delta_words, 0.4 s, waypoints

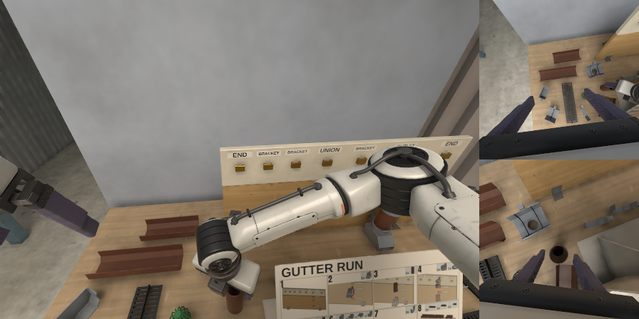R -14 534 237, 9 98 19, 91 0 -41, 72. L -313 265 197, -4 94 34, 99 0 11, 128. Base. Camera 657, 0 54 84, 100 0 0

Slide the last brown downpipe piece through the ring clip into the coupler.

R right 2 down 39 away 9 tipaway 0 close 29 L right 0
